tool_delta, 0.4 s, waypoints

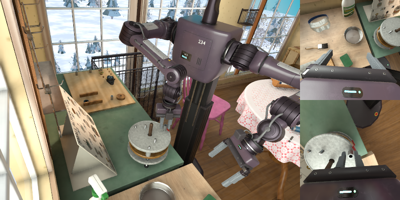R 147 678 760, 0 100 0, 100 0 7, 26. L 302 577 456, -56 83 -8, -13 0 99, 110. Base. Camera 836, 6 57 82, 99 -11 0

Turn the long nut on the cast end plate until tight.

R499501500500500439500 L500500500 B500500500
